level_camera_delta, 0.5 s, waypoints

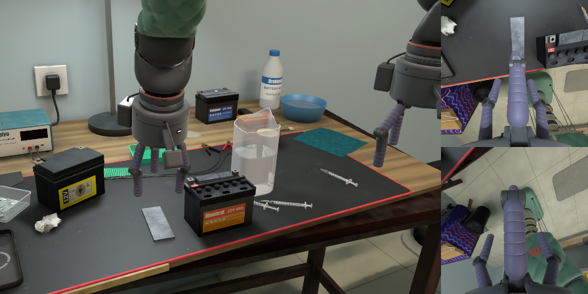R 288 262 594, 0 100 0, 88 0 48, 102. L -83 342 641, -6 98 19, 71 -9 70, 62. Camera 468, 2 40 92, 100 -6 0

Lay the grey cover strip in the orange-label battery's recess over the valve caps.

R500500500 L499567537508490502500
